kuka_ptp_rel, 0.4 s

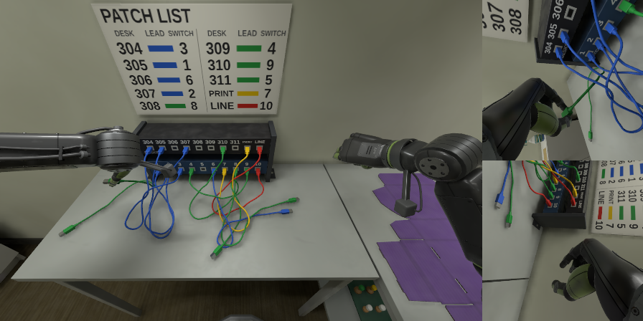R joints 27 52 -2 125 57 -78 -44, 493 -309 1007, 63 -33 -71, 46 89 0, 15, tips 15 26 124, 15 68 125, 6 43 75, -10 40 66, -21 39 60. L joints 124 53 -127 125 56 -96 67, 440 346 985, -12 60 -79, -98 -20 0, 3, tips 15 -34 124, 16 -59 125, 7 -45 62, -10 -43 56, -22 -42 51. Torso joints 374. Base. Head 0 42. Camera 106 0 1350, 75 0 -67, 0 -100 0

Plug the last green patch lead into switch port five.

R: GRIP(15.4)
L: PTP_REL {A1 1.29, A2 1.75, A3 2.06, A4 5.07, A5 -3.23, A6 7.83, A7 -9.25}
L: GRIP(0.0)
